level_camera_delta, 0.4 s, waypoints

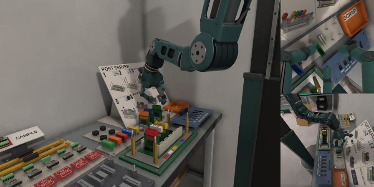R 76 205 802, 29 87 40, 95 -25 -16, 56, tips 0 -36 153, 31 18 152, -32 18 152. Base. Camera 320, -1 22 98, 100 3 0

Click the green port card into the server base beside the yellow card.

R501502520500500500499i499500500m500500500 B500500500
